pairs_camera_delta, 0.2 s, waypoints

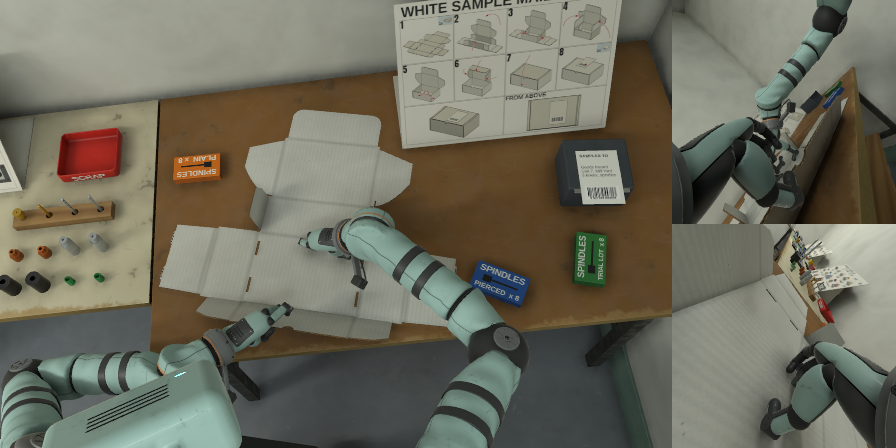R -17 55 1297, 11 29 95, -95 -26 19, 26, tips 13 13 91, 13 66 92, 5 37 62. L -97 176 1174, 52 0 85, -58 73 35, 21, tips 12 -18 88, 13 -65 91, 5 -36 62. Base. Camera 1189, -9 -43 -90

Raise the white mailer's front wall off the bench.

R: position x=+2 y=+6 z=+9 rotation rx=-0.4 ry=-0.1 rz=+0.1 grip=-1 thumb thumb_x=+4 thumb_y=+1 thumb_z=+2 index index_x=+0 index_y=-1 index_z=+1 middle middle_x=+0 middle_y=+0 middle_z=+0 | L: position x=-1 y=+22 z=+6 rotation rx=-0.6 ry=-0.7 rz=+0.5 grip=+3 thumb thumb_x=+0 thumb_y=+4 thumb_z=+2 index index_x=+0 index_y=+0 index_z=+0 middle middle_x=+0 middle_y=+0 middle_z=+0 | base forward=+0 left=+1 turn_left=+0.0
